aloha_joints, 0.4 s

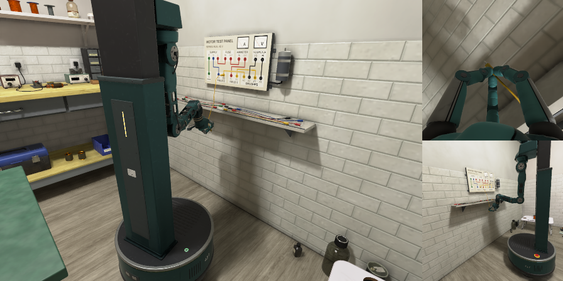R joints -6 -3 114 -7 -93 1, 511 13 669, 85 -2 -53, 53 12 84, 3, tips 0 -8 151, 8 5 152, -10 6 153. Torso joints 501. Base. Camera -708 -665 1133, 82 44 -37, 48 -88 1
[-0.098, -0.057, 1.985, -0.124, -1.619, 0.013, 0.02, 0.000, -0.008, 0.151, 0.008, 0.005, 0.152, -0.010, 0.006, 0.153, 0.501, 0.000, 0.000, 0.000]

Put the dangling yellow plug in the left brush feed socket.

[0.170, -0.191, 2.237, -0.037, -1.501, -0.619, 0.00, 0.000, -0.004, 0.149, -0.001, -0.001, 0.147, 0.001, 0.000, 0.147, 0.501, 0.000, 0.000, 0.000]
